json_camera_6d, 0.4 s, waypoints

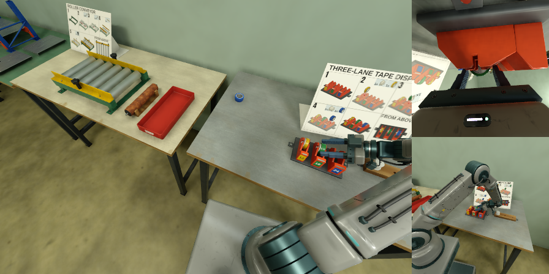R 487 43 717, -77 -1 64, -44 73 -53, 56. Base. Camera 665, 0 -58 -81
{"arm": {"position": [0.487, 0.043, 0.717], "rotation": [0.458, 0.687, 0.564, -0.443, 0.726, -0.526], "gripper": 0.056}, "base": [0.000, 0.000, 0.000]}

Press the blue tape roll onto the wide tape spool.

{"arm": {"position": [0.487, 0.044, 0.717], "rotation": [0.458, 0.688, 0.563, -0.443, 0.726, -0.526], "gripper": 0.064}, "base": [0.000, 0.000, -0.001]}
